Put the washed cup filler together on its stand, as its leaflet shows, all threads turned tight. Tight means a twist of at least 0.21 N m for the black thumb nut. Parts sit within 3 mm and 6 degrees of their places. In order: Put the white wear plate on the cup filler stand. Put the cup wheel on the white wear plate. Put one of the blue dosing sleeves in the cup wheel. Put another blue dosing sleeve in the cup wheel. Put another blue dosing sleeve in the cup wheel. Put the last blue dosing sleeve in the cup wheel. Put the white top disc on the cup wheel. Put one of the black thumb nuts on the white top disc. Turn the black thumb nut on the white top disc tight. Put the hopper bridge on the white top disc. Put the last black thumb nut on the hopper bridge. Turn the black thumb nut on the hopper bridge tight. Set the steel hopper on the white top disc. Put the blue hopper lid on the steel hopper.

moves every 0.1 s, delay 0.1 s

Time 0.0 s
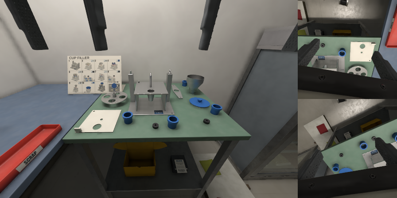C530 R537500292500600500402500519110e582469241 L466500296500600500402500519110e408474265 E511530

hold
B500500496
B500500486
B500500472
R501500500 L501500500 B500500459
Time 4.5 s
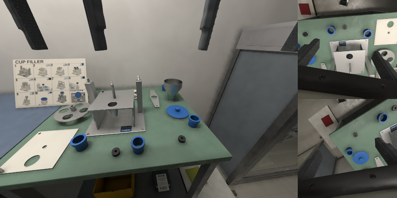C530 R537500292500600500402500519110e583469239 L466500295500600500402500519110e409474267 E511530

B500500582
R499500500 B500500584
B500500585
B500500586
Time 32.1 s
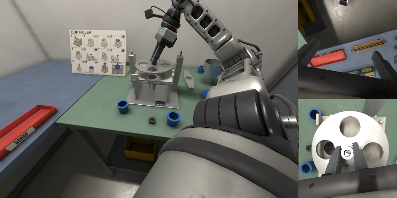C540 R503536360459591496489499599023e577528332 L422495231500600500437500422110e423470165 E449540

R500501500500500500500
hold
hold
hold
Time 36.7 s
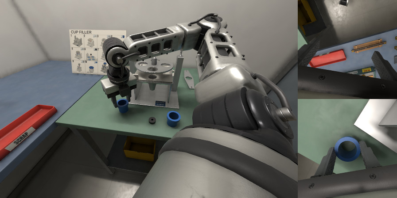C540 R470568329487598516580501560050e545508343 L422495231500600500437500422110e423470165 E449540

R500453500e503483494
R499449500e500479492
R500448500
R504449504
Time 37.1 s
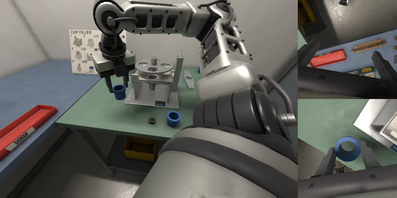C540 R470548329487598516580501560050e547502341 L422495231500600500437500422110e423470165 E449540

R509452511
R516459520
R522466528
R527472533
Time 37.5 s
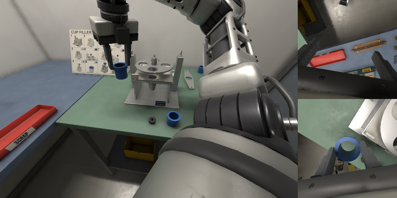C540 R475529335487598516580501560050e549498338 L422495231500600500437500422110e423470165 E449540

R529475536e518506497
R530478537e516505497
R530478537e513505498
R530480537e510504498
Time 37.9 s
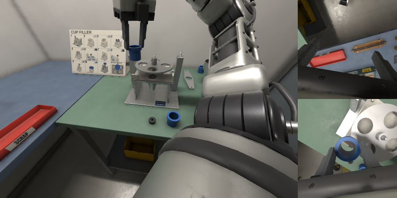C540 R488518350487598516580501560050e556501337 L422495231500600500437500422110e423470165 E449540

R531484538e510501496
R532491539e511501495
R531501538e513505496
R523520530e513515500
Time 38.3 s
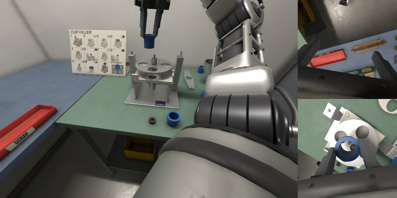C540 R501512366487598515580501560050e561502336 L422495231500600500437500422110e423470165 E449540

R514535519e514524502
R507537509e512524502
R502528503e510518500
R500515500
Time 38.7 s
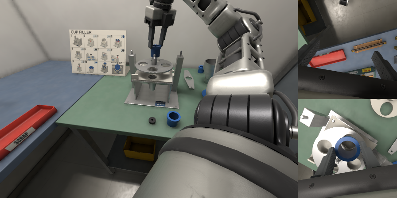C540 R507525374487598516580501560050e567510336 L422495231500600500437500422110e423470165 E449540

hold
hold
hold
R499501501
R500503502
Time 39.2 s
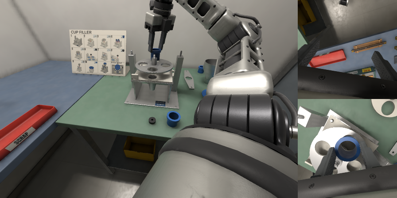C540 R507528373487598516580501559050e568512336 L422495231500600500437500422110e423470165 E449540

R500506501
R500508500
R500506500
hold
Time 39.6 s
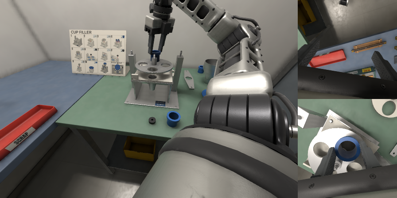C540 R507530374487598516580501560050e568513336 L422495231500600500437500422110e423470165 E449540

hold
hold
R500508500
R500516500
R500518500
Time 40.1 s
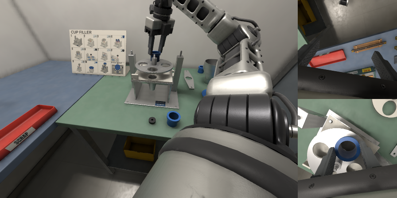C540 R507532374487598516580501559050e569515336 L422495231500600500437500422110e423470165 E449540

R500515500
R500509500
hold
hold
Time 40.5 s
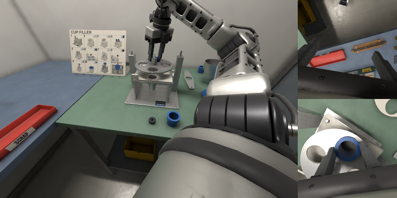C540 R507538374487598516580501559050e570518336 L422495231500600500437500422110e423470165 E449540

R500501500500500500512
hold
hold
hold
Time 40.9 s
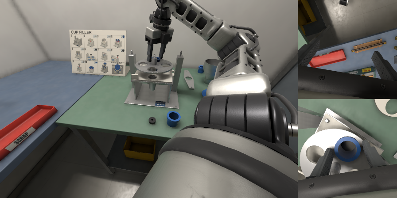C540 R507538374487598516580501559062e570518336 L422495231500600500437500422110e423470165 E449540

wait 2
R501486501500501500500
R504474503501503500500
R514474509503508501500
R525483517504513503506
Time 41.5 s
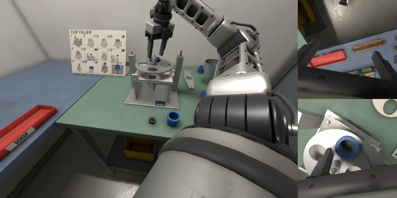C540 R507533374487598517581500558062e569516336 L422495231500600500437500422110e423470165 E449540

R531494522505516504500
R532503522506518503500
R533508522506518502500
R533509522506518501500
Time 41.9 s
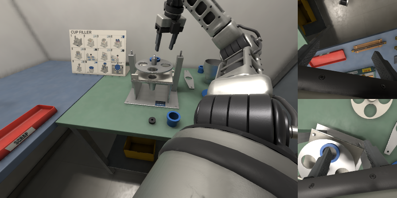C540 R519529383488596527592501538068e573520335 L422495231500600500437500422110e423470165 E449540

R533510523507518501500
R533510523507518501500
R534510522507517500500
R534509522507517500500
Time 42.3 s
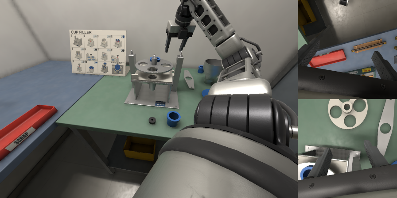C540 R534533392494592538599501513068e577528333 L422495231500600500437500422110e423470165 E449540

R535510522507518499500
R535510522507518499500
R534510521507518499500
R535510521506518498500
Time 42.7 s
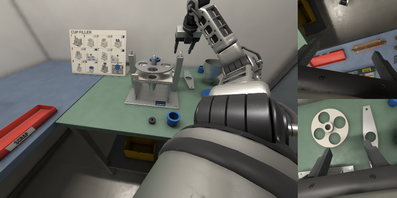C540 R549537402506588547599500487068e579534330 L422495231500600500437500422110e423470165 E449540

R535509521506518498500
R535510521506518498500
R535510521507517497500
R535510520506517496500
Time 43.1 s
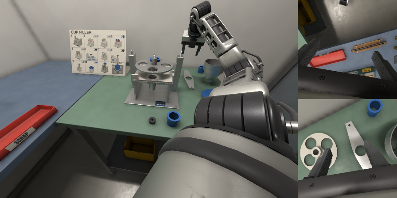C540 R564542411521584551592500461068e580535329 L422495231500600500437500422110e423470165 E449540

R535509520506518496500
R534509520506518496500
R534510520506518496500
R534512519505517495500
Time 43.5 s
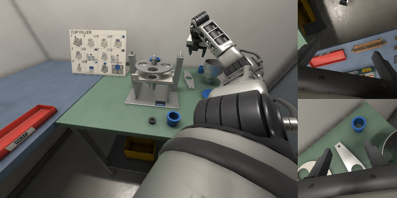C540 R579546419539578550579500438068e579533330 L422495231500600500437500422110e423470165 E449540

R534514519504517495500
R534516519504517495500
R531522517504516495500
R527528514503514495500
